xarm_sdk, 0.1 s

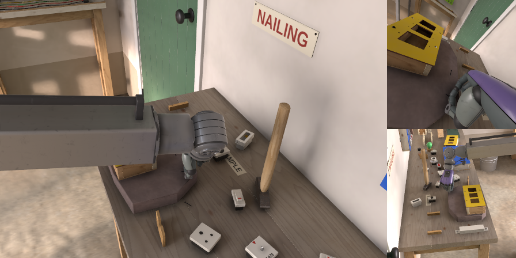R 794 -63 32, -10 -4 -99, 42 90 -8, 0, tips 18 42 102, 20 52 102, 7 33 70, -8 28 65, -17 31 57. Base. Camera 543 -547 601, 37 69 -62, 89 -45 3
arm.set_servo_cartesian([793.6, -62.8, 31.7, -175.3, -4.4, 154.8])
arm.set_gripper_position(0)
arm.move_thumb(17.8, 42.0, 102.3)
arm.move_index(20.0, 51.6, 102.0)
arm.move_middle(7.0, 32.6, 70.4)
arm.move_ring(-8.0, 28.4, 65.2)
arm.move_little(-16.9, 31.1, 56.8)
base.move(0.0, 0.0, 0.0)

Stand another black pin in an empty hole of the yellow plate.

arm.set_servo_cartesian([793.7, -62.7, 36.5, -175.1, -4.1, 155.0])
arm.move_thumb(18.4, 45.6, 100.2)
arm.move_index(20.6, 47.6, 98.8)
arm.move_middle(7.0, 32.8, 70.4)
arm.move_ring(-8.2, 28.5, 63.7)
arm.move_little(-16.5, 31.1, 57.5)
